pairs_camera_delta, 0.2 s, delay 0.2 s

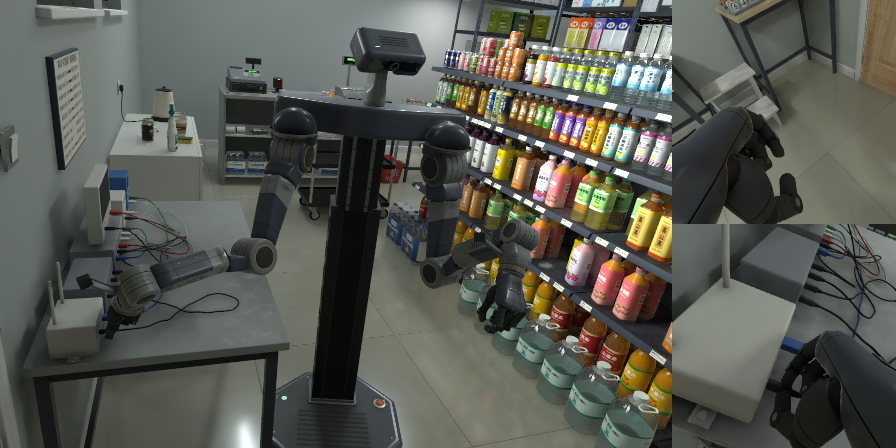R -540 262 1145, -42 88 23, -27 -36 89, 0, tips 18 37 106, 18 57 108, 6 45 63, -10 43 56, -22 42 50. L 340 238 1112, -44 84 32, -3 -37 93, 10, tips 18 -29 106, 18 -65 108, 6 -44 74, -10 -40 66, -21 -39 60. Base. Camera 752, 10 -92 -37

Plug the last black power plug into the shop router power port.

R: position x=-4 y=-1 z=+0 rotation rx=+0.1 ry=+0.3 rz=-0.1 thumb thumb_x=+1 thumb_y=+8 thumb_z=-4 index index_x=+2 index_y=-9 index_z=-4 middle middle_x=+0 middle_y=+0 middle_z=+0 ring ring_x=+0 ring_y=-1 ring_z=+0 little little_x=+1 little_y=+0 little_z=+0 | L: position x=+1 y=+0 z=+1 rotation rx=+0.0 ry=+0.0 rz=+0.1 grip=+1 thumb thumb_x=+0 thumb_y=+1 thumb_z=+0 index index_x=+0 index_y=+0 index_z=+0 middle middle_x=+0 middle_y=+0 middle_z=+0 ring ring_x=+0 ring_y=+0 ring_z=+0 little little_x=+0 little_y=+0 little_z=+0 | base forward=+0 left=+0 turn_left=+0.0
